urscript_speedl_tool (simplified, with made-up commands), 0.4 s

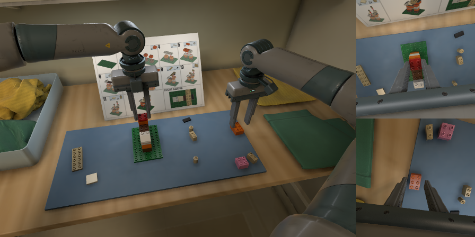R 218 525 563, 0 100 0, -96 0 -27, 48. L -123 468 539, 1 100 1, 98 -2 21, 31. Camera 585, 0 67 74, 100 1 0

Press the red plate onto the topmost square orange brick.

right: speedl(in_tool([0.001, 0.000, 0.000, 0.00, 0.00, 0.00]), a=5)
right: rq_move(160)
left: speedl(in_tool([0.007, -0.002, 0.001, 0.00, 0.00, 0.00]), a=5)
left: rq_move(255)
